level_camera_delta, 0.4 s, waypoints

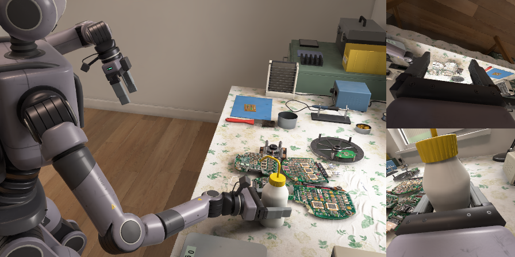R 273 678 865, 98 9 17, 17 0 -98, 74. L -198 458 1129, 38 92 -4, 8 1 100, 94. Camera 743, 1 46 89, 100 -3 0

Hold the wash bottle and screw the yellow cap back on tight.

R500502500500500500520 L500500500
